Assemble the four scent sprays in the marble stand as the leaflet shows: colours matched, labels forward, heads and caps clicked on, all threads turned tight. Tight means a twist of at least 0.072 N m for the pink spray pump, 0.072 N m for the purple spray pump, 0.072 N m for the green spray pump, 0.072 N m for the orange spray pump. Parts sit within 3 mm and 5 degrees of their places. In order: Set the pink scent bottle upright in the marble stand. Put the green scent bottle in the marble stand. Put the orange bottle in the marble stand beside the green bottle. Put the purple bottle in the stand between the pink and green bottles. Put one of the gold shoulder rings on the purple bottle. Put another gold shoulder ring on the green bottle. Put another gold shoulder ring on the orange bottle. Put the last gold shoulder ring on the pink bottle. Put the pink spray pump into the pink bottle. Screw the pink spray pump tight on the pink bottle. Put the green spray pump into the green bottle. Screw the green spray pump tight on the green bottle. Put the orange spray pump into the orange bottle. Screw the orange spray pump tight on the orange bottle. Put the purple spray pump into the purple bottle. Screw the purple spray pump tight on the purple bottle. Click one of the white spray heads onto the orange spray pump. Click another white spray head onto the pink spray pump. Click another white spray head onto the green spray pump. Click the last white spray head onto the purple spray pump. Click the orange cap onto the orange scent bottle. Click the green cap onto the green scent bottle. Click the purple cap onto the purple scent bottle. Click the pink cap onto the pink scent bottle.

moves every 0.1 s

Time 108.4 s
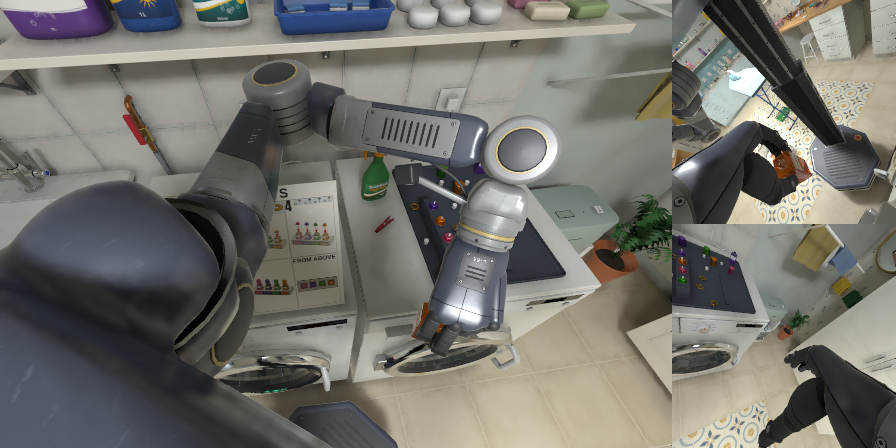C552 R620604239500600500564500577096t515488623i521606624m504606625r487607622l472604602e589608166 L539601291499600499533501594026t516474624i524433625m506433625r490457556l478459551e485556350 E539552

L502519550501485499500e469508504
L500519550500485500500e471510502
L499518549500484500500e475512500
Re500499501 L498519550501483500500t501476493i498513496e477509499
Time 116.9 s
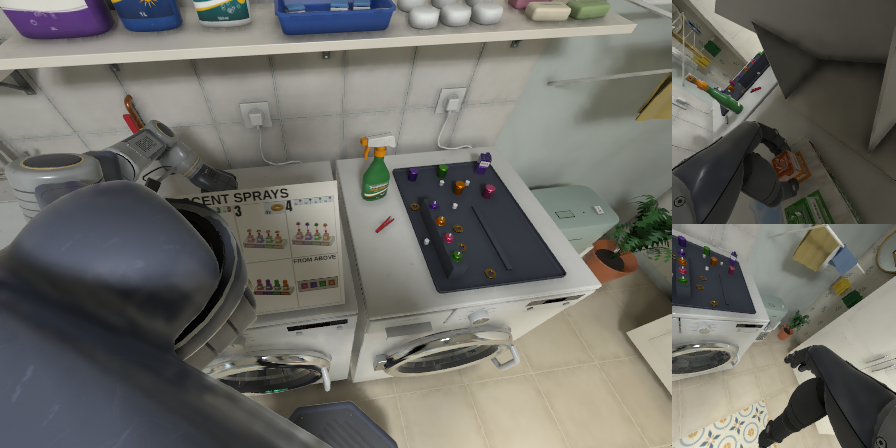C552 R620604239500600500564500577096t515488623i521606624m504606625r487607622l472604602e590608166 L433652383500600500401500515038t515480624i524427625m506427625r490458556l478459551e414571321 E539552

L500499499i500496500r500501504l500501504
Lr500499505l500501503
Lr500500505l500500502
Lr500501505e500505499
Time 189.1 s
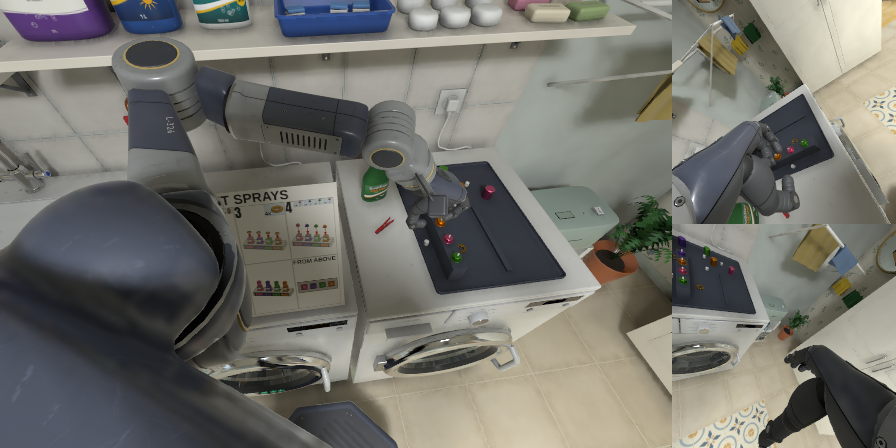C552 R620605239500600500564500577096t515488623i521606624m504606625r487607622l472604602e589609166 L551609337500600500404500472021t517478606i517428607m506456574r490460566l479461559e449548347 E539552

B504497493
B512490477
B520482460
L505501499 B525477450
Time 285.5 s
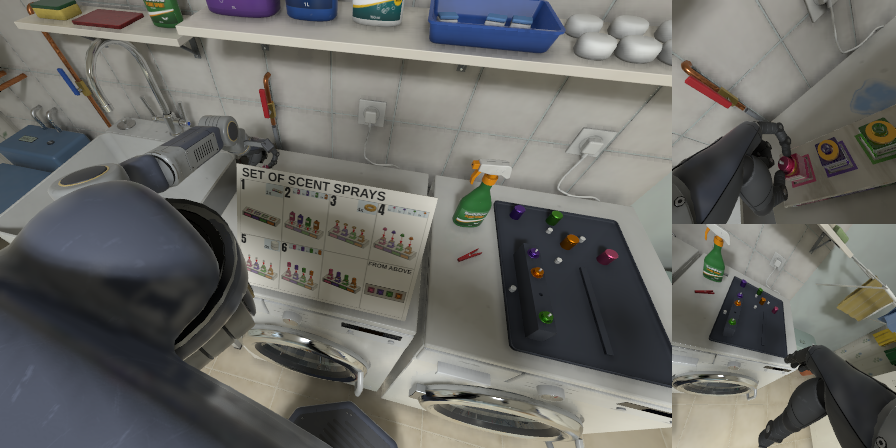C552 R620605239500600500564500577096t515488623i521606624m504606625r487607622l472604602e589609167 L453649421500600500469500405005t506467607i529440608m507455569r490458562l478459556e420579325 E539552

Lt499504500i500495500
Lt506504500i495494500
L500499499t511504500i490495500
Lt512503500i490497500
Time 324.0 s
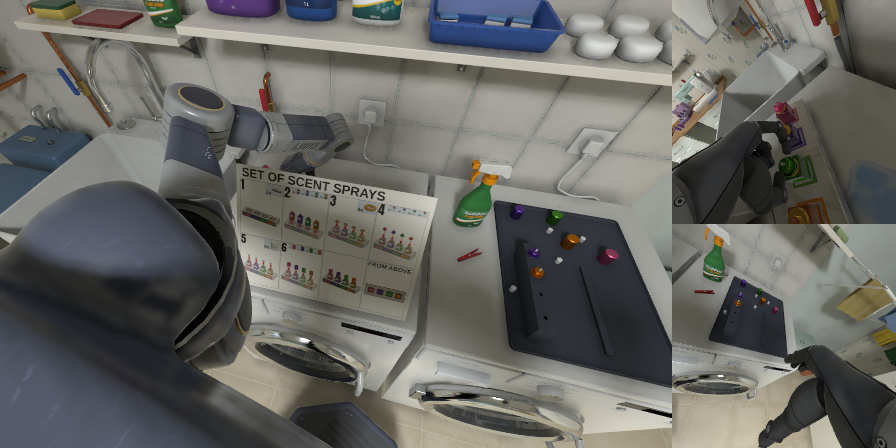C552 R620605239500600500564500577096t515488623i521606624m504606625r487607622l472604602e588609166 L480649404500600500595500469007t506468606i530437609m507455569r490459562l478459555e454563348 E539552

Lt509505501i492495500
Lt513505501i489497500
Lt510502501i491499500
Lt505498499i495504499
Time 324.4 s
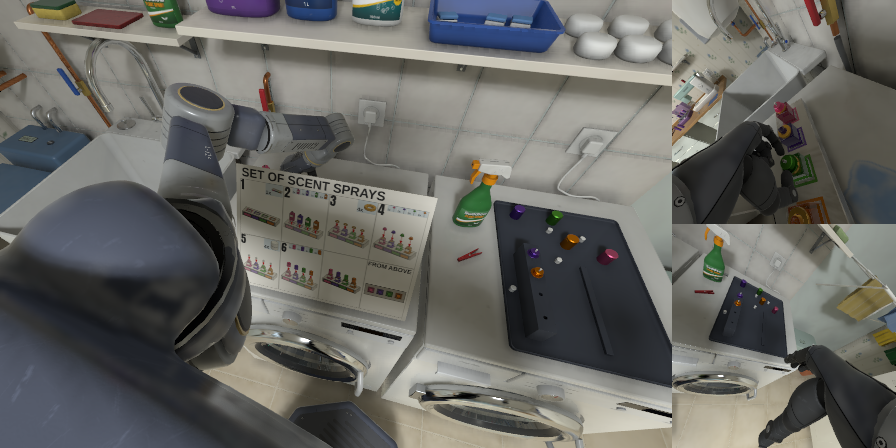C552 R620605239500600500564500577096t515488623i521606624m504606625r487607622l472604602e588609167 L480649404500600500595500469013t518472606i518433608m507455569r490459562l478459555e454563348 E539552

Lt502494499i500509498
Lt501491498i502511497
Lt499492498
hold
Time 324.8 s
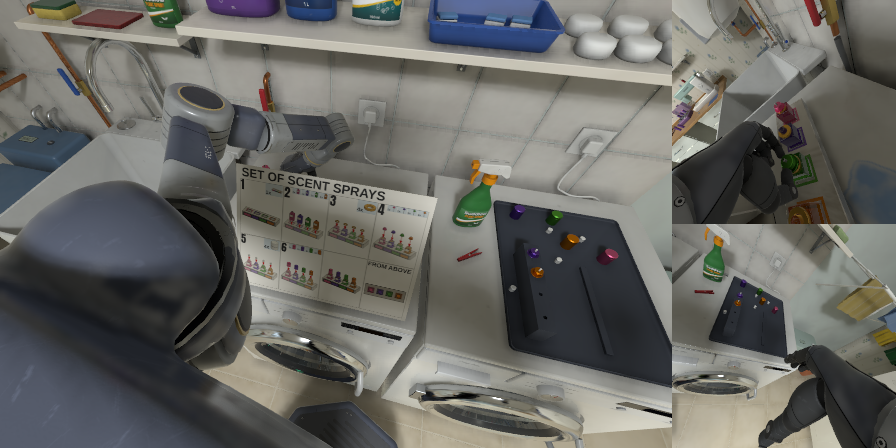C552 R620605239500600500564500577096t515488623i521606624m504606625r487607622l472604602e588609167 L480648404500600500595500469008t518469606i518438609m507455569r490459562l478459555e454563349 E539552

Lt498493498i502508497
Lt497492498i503508496
Lt497492498i504509496
Lt497491498
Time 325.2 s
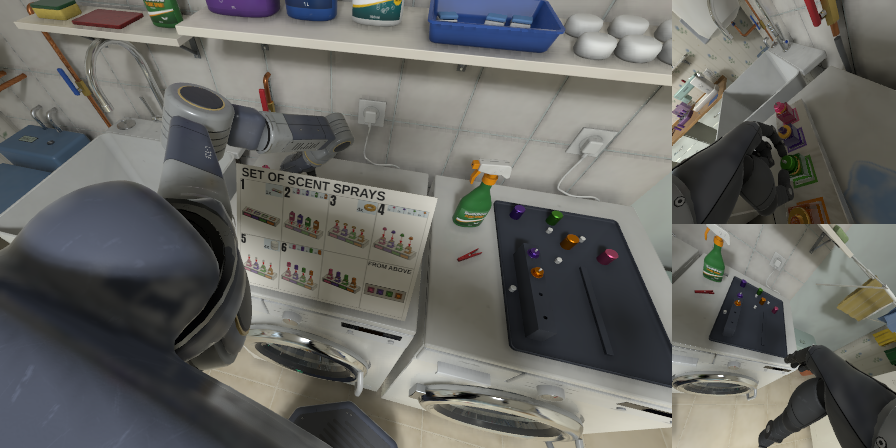C552 R620605239500600500564500577096t515488623i521606624m504606625r487607622l472604602e588609167 L480649404500600500595500469007t513468606i523438609m507455569r490459562l478459555e454563348 E539552

Li502510496
Lt500491498
Lt501492498i500510496
Lt498501501i502501499
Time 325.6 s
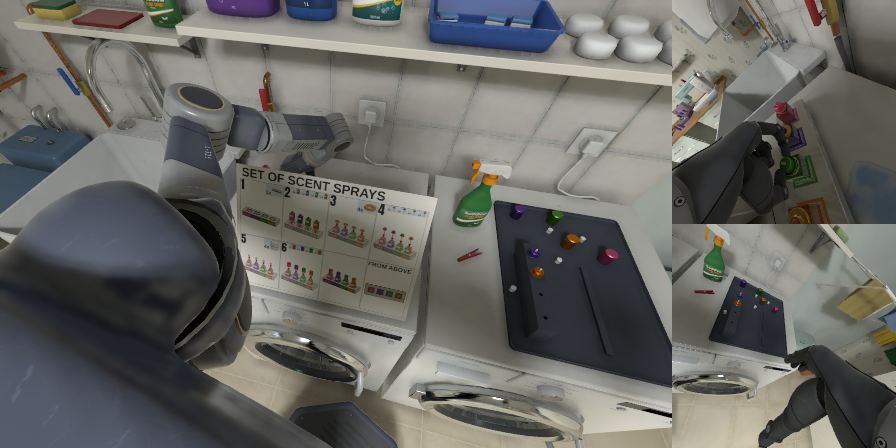C552 R620605239500600500564500577096t515488623i521606624m504606625r487607622l472604602e588609167 L480649404500600500595500469003t508465606i527440609m507455569r490459562l478459555e454563348 E539552

Lt497504501i503498499
Li503496499
Lt501505501i500495500
Lt507505501i494495500
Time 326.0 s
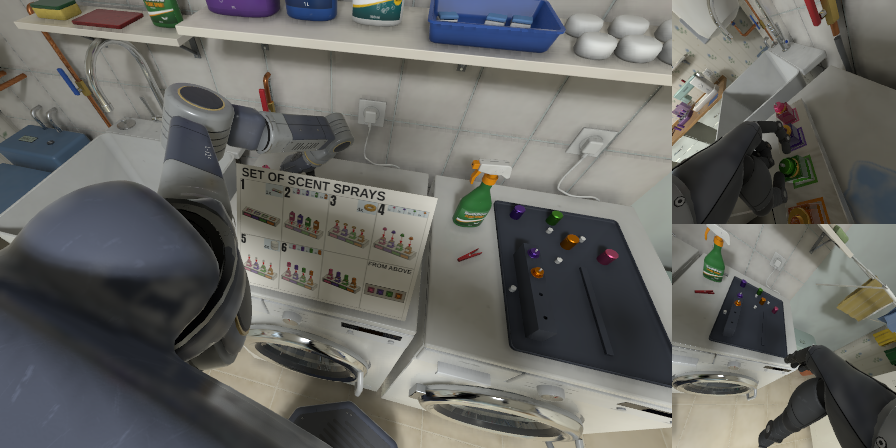C552 R620605239500600500564500577096t515488623i521606624m504606625r487607622l472604602e588609167 L480649404500600500595500469008t507468606i529436609m507455569r490459562l478459555e454563348 E539552

Lt511505501i489496500
Lt512504501i490498500
Lt507500499i494502499
Lt503495498i498507498
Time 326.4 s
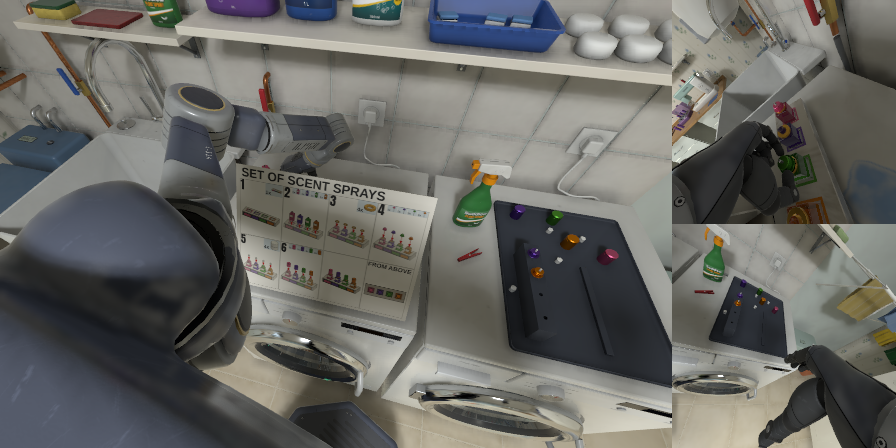C552 R620605239500600500564500577096t515488623i521606624m504606625r487607622l472604602e588609166 L480649404500600500595500469012t519472607i518434608m507455569r490459562l478459555e454563348 E539552

L499499499t501491497i501511497
Lt499491498i502510497
hold
Lt498490497
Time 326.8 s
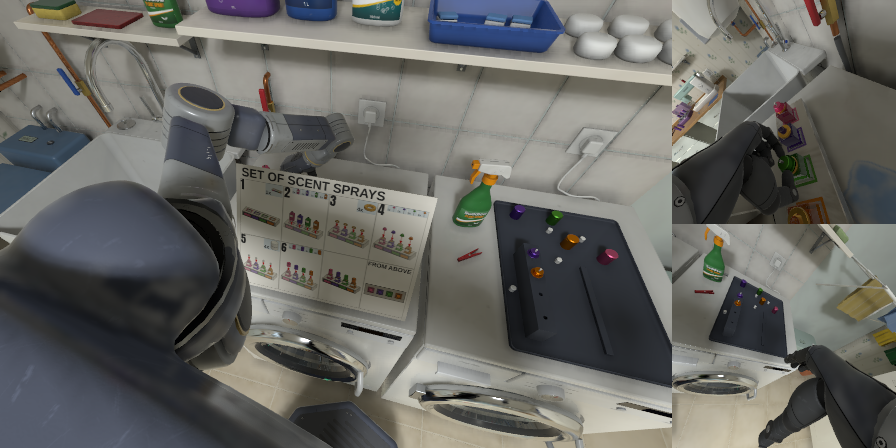C552 R620605239500600500564500577096t515488623i521606624m504606625r487607622l472604602e588609166 L480649404500600500595500469011t518472608i518436609m507455569r490459562l478459555e454563348 E539552

Lt498490496i503509496
Lt497489496
Lt497489496i504510496
Lt497488496i503511496
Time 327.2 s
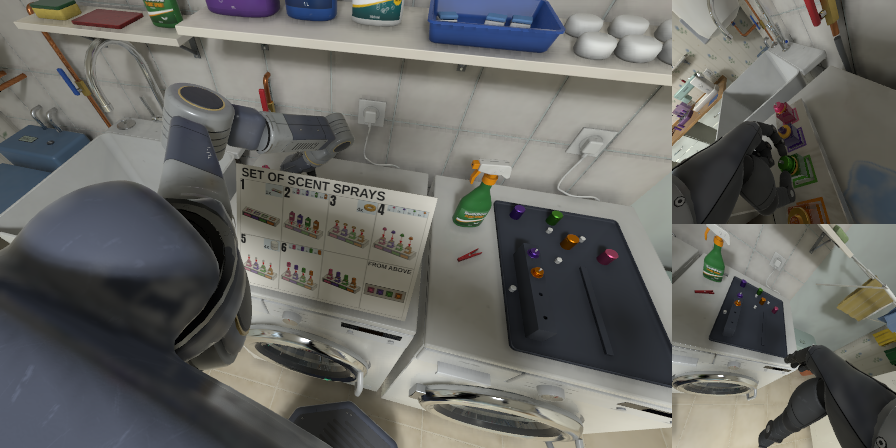C552 R620605239500600500564500577096t515488623i521606624m504606625r487607622l472604602e588609167 L480649404500600500595500469011t514471608i523437609m507455569r490459562l478459555e454563348 E539552

Lt497488496
Lt499487496
Lt498496499i501503499
Lt498499499i503500499
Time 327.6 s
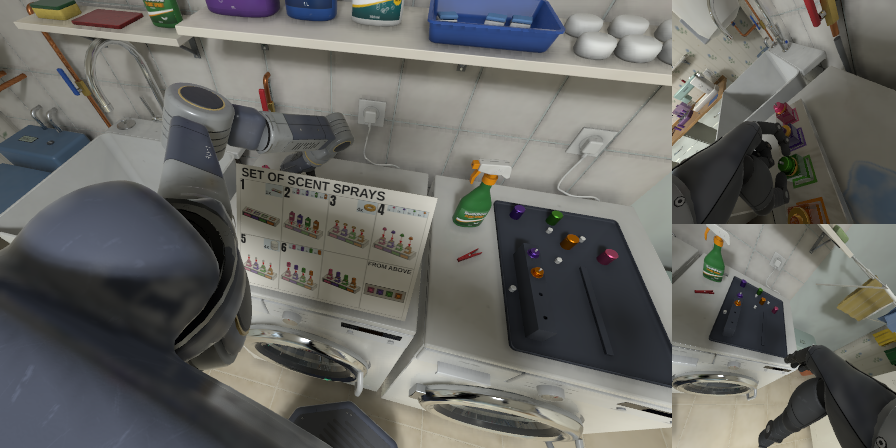C552 R620605239500600500564500577096t515488623i521606624m504606625r487607622l472604602e588609166 L480649404500600500595500469008t507470608i528439609m507455569r490459562l478459555e454563348 E539552

Lt497500499i503498499
Lt500501499i501497499
Lt505503499i496496500
Lt510503499i491496500
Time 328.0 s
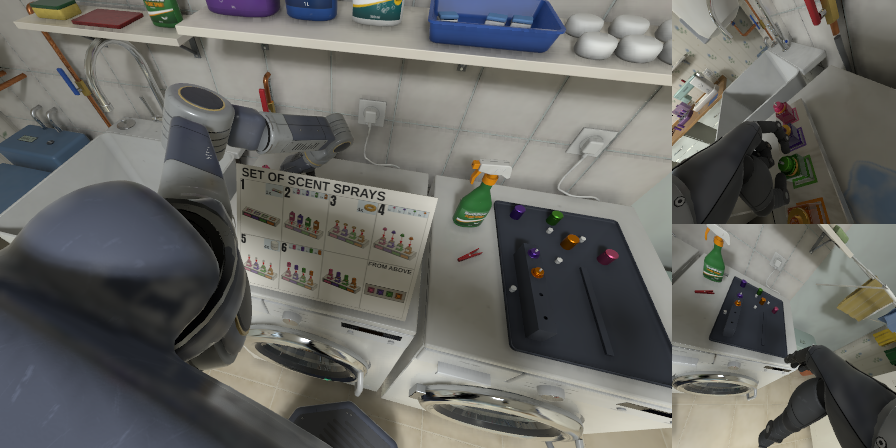C552 R620605238500600500564500577096t515488623i521606624m504606625r487607622l472604602e588609166 L480649404500600500595500469011t509471607i527435608m507455569r490459562l478459555e454563348 E539552

Lt512503500i489497500
Lt509500500i492500500
Lt505497499i497505499
Lt501492498i500509498
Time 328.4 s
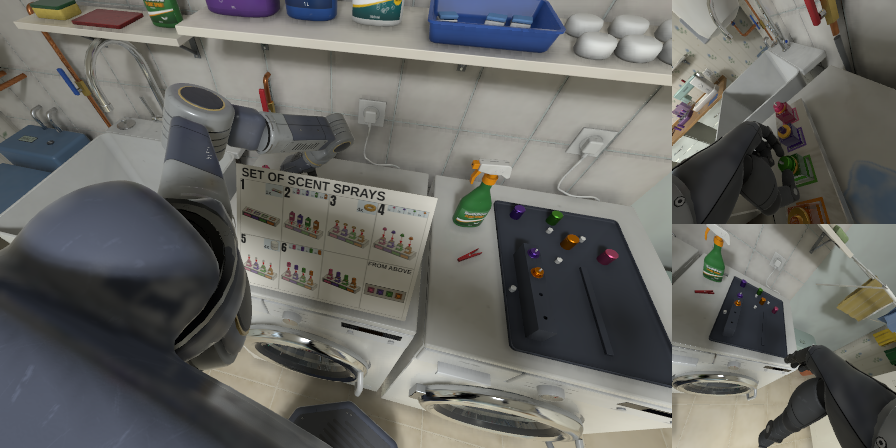C552 R620605239500600500564500577096t515488623i521606624m504606625r487607622l472604602e588609166 L480649404500600500595500469011t520471606i518436608m507455569r490459562l478459555e454563348 E539552

Lt500491498i501510497
Lt498492498
L500500499t498492498i502509497
Lt497492497i503509496
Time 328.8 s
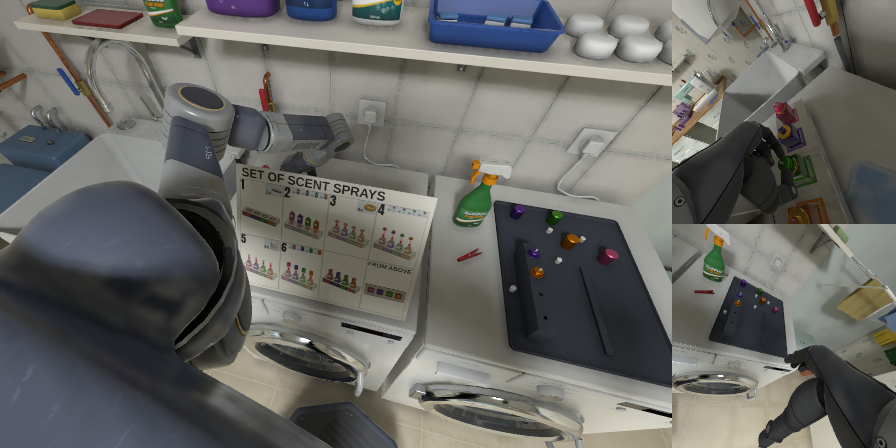C552 R620605239500600500564500577096t515488623i521606624m504606625r487607622l472604602e588609166 L480649404500600500595500469009t518470607i518437609m507455569r490459562l478459555e454563348 E539552

Lt497492497i504509496
Lt497491497i504510496
Lt497491497
Lt498490497i501510496
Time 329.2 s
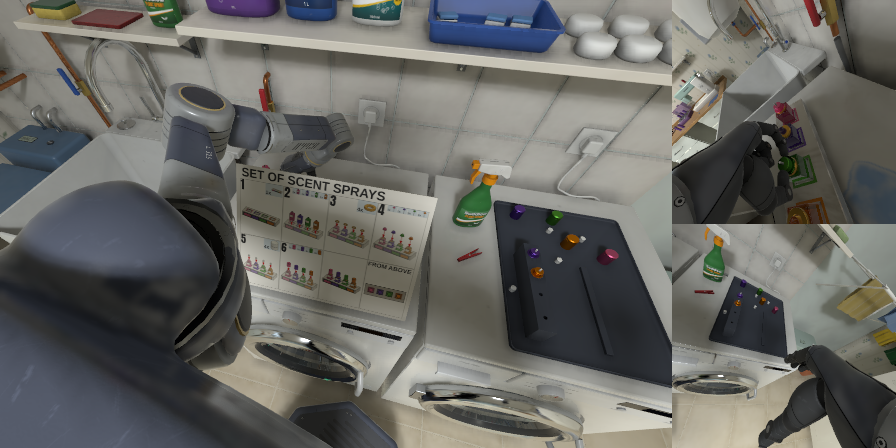C552 R620605239500600500564500577096t515488623i521606624m504606625r487607622l472604602e588609166 L480649404500600500595500469007t512469607i524438609m507455569r490459562l478459555e454563348 E539552

Lt499490497i500510496
hold
Lt497500500i503501499
Lt496502499i503498499
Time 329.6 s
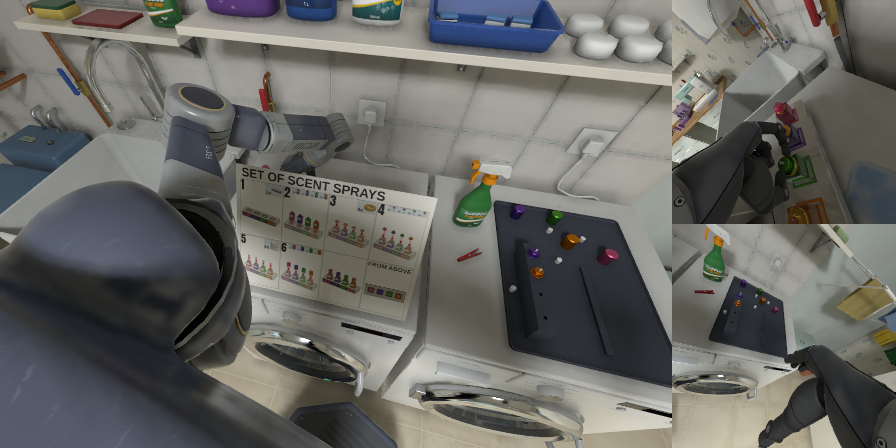C552 R620605239500600500564500577096t515488623i521606624m504606625r487607622l472604602e588609166 L480649404500600500595500469005t508467607i528440609m507455569r490459562l478459555e454563348 E539552

Lt497503500
Lt502504500i498495500
Lt508504500i493495500
Lt512504500i489496500
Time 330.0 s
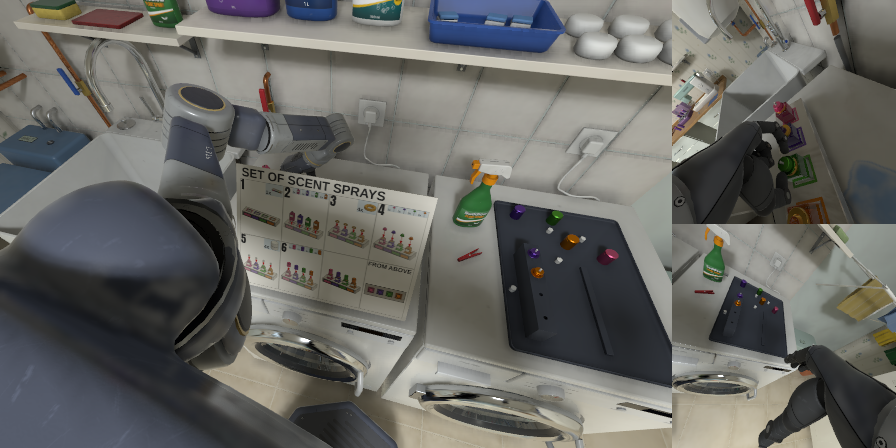C552 R620605239500600500564500577096t515488623i521606624m504606625r487607622l472604602e588609166 L480649404500600500595500469012t512471606i525434608m507455569r490459562l478459555e454563348 E539552

Lt510502500i490499500
Lt506499500i495503500
Lt502494499i499508498
Lt500491498i501510497
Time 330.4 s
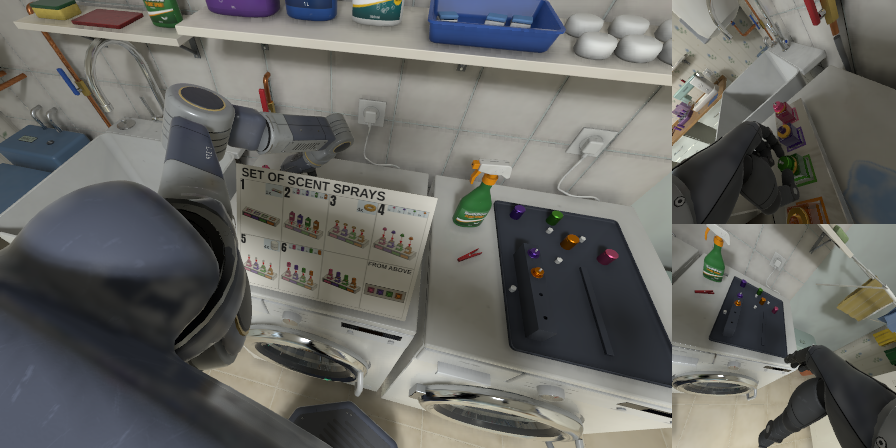C552 R620605238500600500564500577096t515488623i521606624m504606625r487607622l472604602e588609166 L480649404500600500595500469010t519471606i518437608m507455569r490459562l478459555e454563348 E539552

Lt498492498i501509497
Lt498492498
Lt497492498i502509497
Lt497492497i503509496
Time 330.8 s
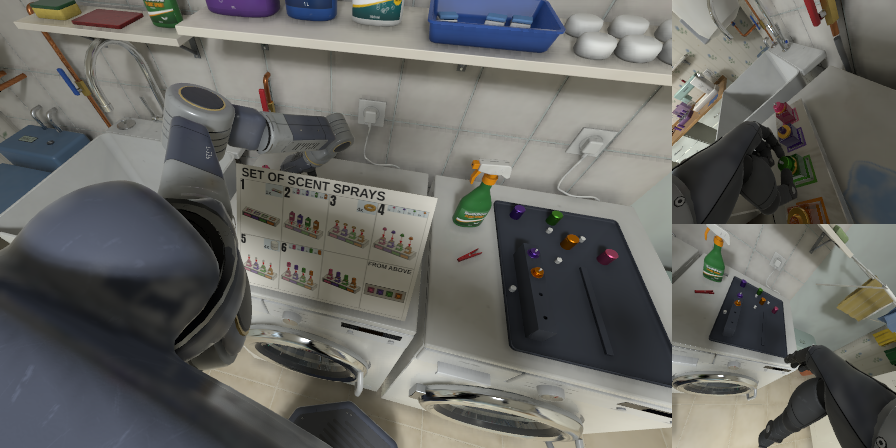C552 R620605239500600500564500577096t515488623i521606624m504606625r487607622l472604602e588609166 L480649404500600500595500469008t517469607i518437609m507455569r490459562l478459555e454563348 E539552

Lt496492497i504510496
Lt496491497i504510496
Li503510496
Lt498490497i502511496
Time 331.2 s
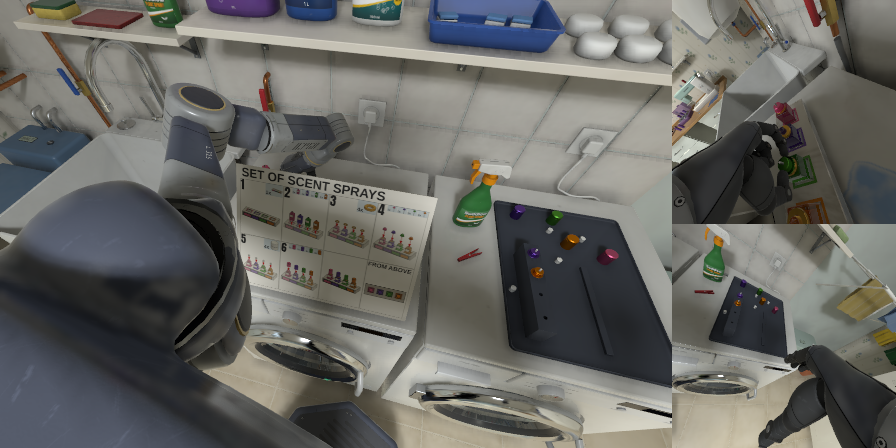C552 R620605239500600500564500577096t515488623i521606624m504606625r487607622l472604602e588609166 L480649404500600500595500469007t511469607i525438609m507455569r490459562l478459555e454563348 E539552

hold
Lt497499500i502502499
Lt497502500i502498499
Lt497503500i503497499
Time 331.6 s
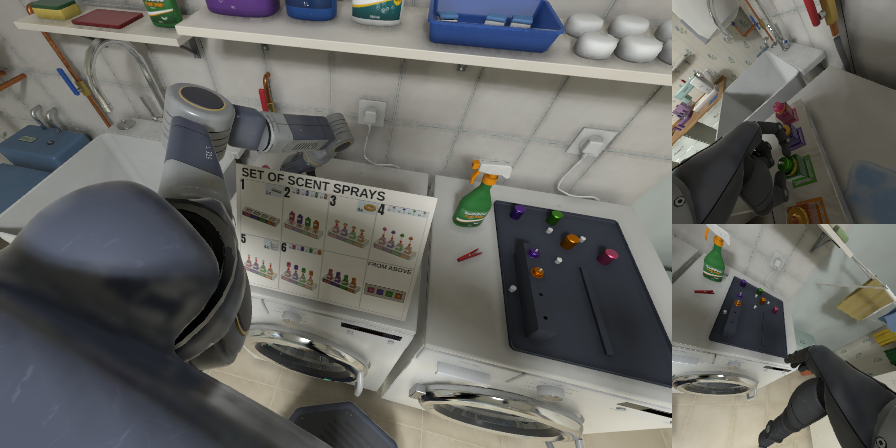C552 R620605239500600500564500577096t515488623i521606624m504606625r487607622l472604602e588609166 L480649404500600500595500469006t507468607i529439608m507455569r490459562l478459555e454563348 E539552

Lt500503500i500496500
Lt505504500i495495500
Lt510504500i490496500
Lt512503500i489497500
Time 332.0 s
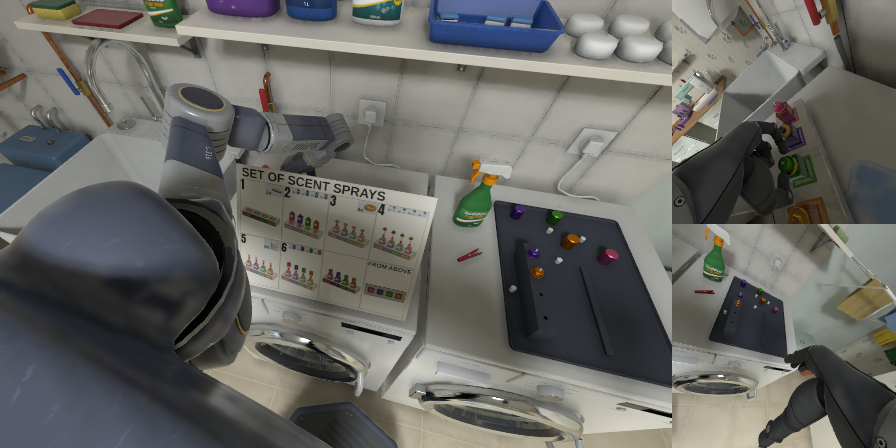C552 R620605239500600500564500577096t515488623i521606624m504606625r487607622l472604602e588609166 L480649404500600500595500469013t514472607i522433608m507455569r490459562l478459555e454563348 E539552

Lt508500500i493501500
Lt504496499i498506499
Lt501492498i501510497
Lt500491498i501510497
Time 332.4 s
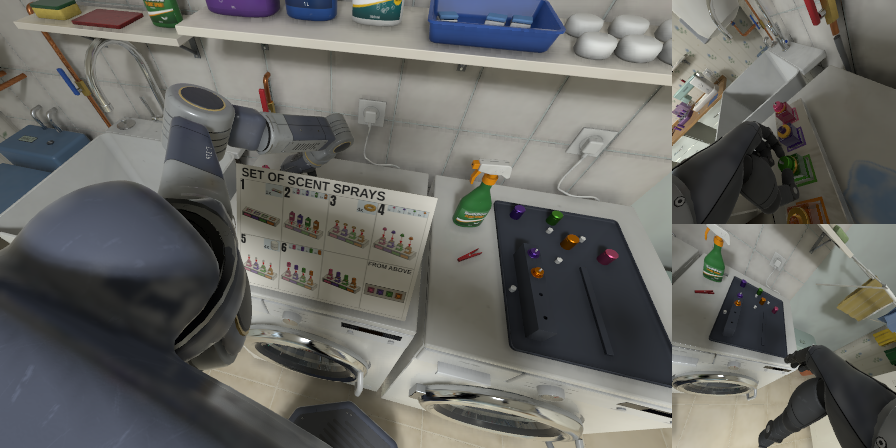C552 R620605239500600500564500577096t515488623i521606624m504606625r487607622l472604602e588609166 L480649404500600500595500469009t519470606i518437608m507455569r490459562l478459555e454563348 E539552

Lt498492498
Lt498492498i502508497
Lt497492497i503509496
Lt497492497i504509496
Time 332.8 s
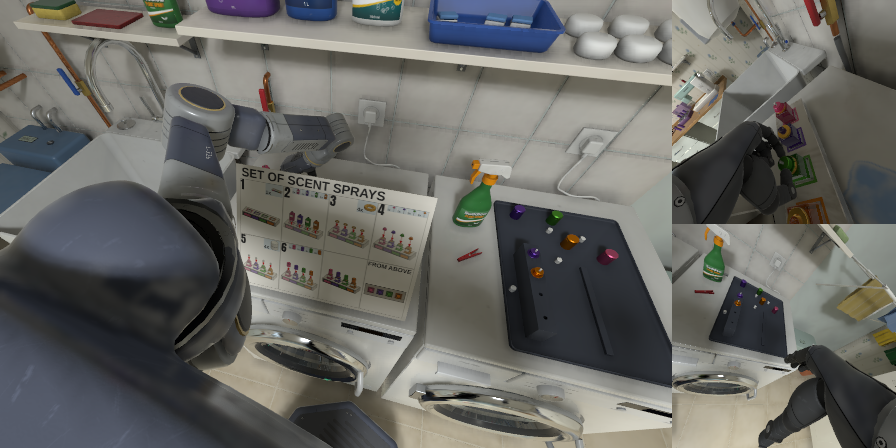C552 R620605239500600500564500577096t515488623i521606624m504606625r487607622l472604602e588609166 L480649404500600500595500469008t516469607i519437609m507455569r490459562l478459555e454563348 E539552

Lt497491497i504510496
Lt497491497
Lt498491497i502508496
Lt499491497i501508496
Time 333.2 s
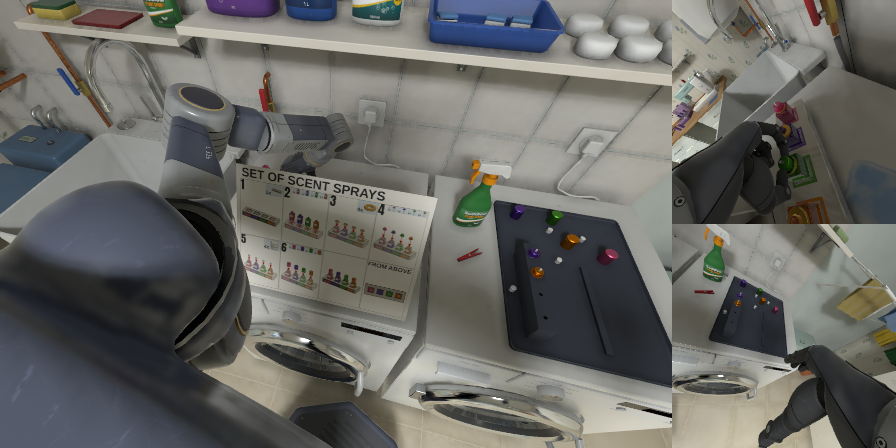C552 R620605239500600500564500577096t515488623i521606624m504606625r487607622l472604602e588609166 L480649404500600500595500469004t510467607i526440608m507455569r490459562l478459555e454563348 E539552

Lt500491497
Lt497502500i502499500
Lt497505500i503496500
L499500499i502495500
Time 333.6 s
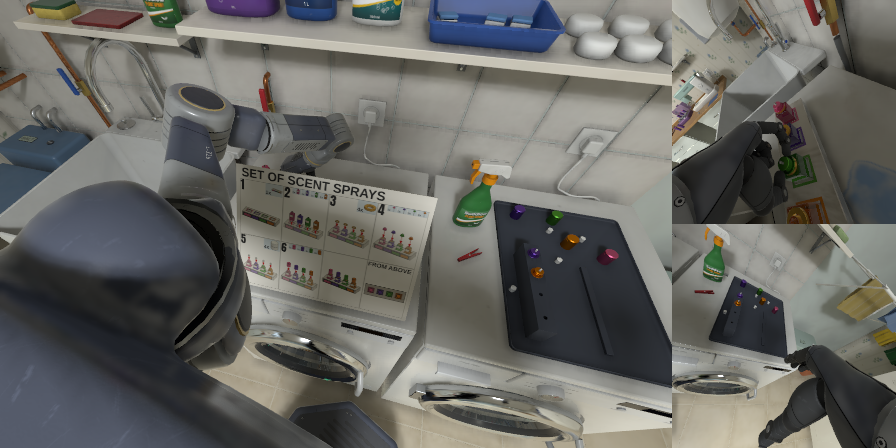C552 R620605239500600500564500577096t515488623i521606624m504606625r487607622l472604602e588609166 L480649404500600500595500469006t507468606i529439608m507455569r490459562l478459555e454563348 E539552

Lt503504500i497494500
Lt509504500i492495500
Lt512503500i489496500
Lt510501500i491499500
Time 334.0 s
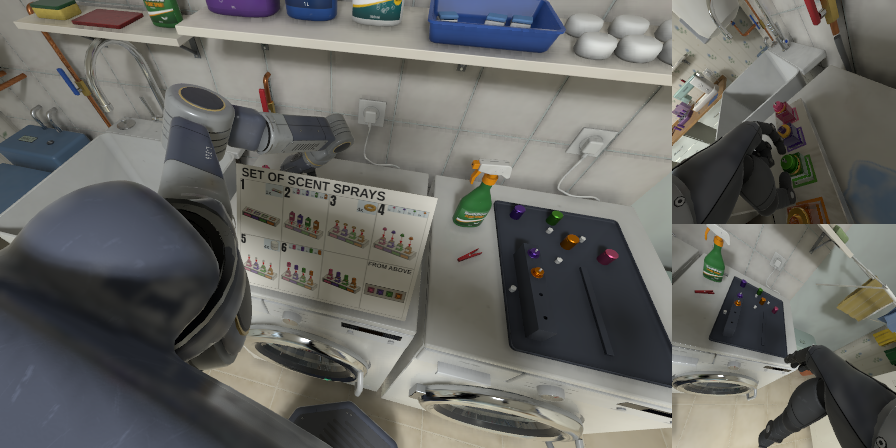C552 R620605239500600500564500577096t515488623i521606624m504606625r487607622l472604602e588609166 L480649404500600500595500469014t516473606i520433608m507455569r490459562l478459555e454563348 E539552

Lt505497500i495504500
Lt502493499i500509499
Lt501490498i502511498
Lt499492498i502509497
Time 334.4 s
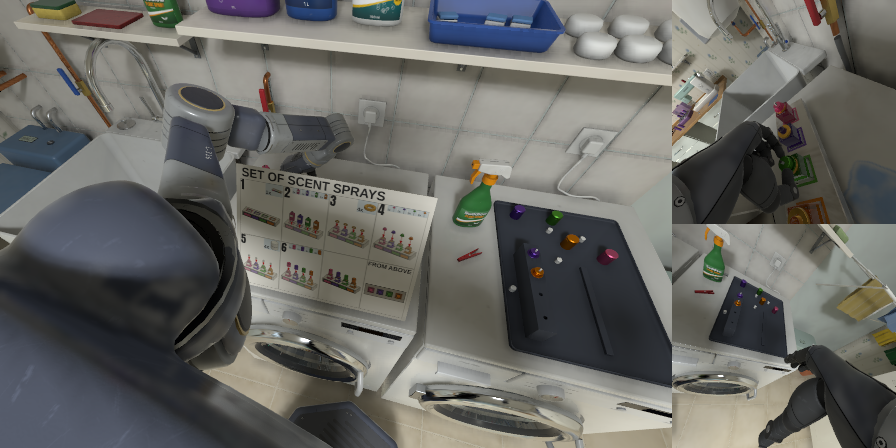C552 R620605239500600500564500577096t515488623i521606624m504606625r487607622l472604602e588609167 L480649404500600500595500469009t519470607i518437609m507455569r490459562l478459555e454563348 E539552

Lt498492497
Lt497492497i502509496
Lt497492497i503509496
Lt497491497i503509496
